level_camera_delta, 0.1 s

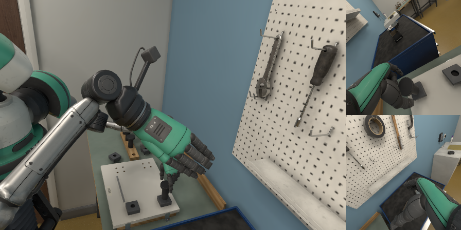R 61 277 431, 40 67 63, 77 13 -63, 96, tips 15 -12 123, 21 106 124, 4 106 125, -13 107 122, -28 104 102. L 52 739 811, -1 100 -1, -48 0 88, 49, tips 15 -3 125, 15 -90 126, 6 -44 69, -10 -40 62, -21 -39 56. Base. Camera 852, 5 44 90, 99 -11 0

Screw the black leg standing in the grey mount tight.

R500500500 L501498501500448500500t500499500i500500500m500500505r499499502l500500502 B500500500
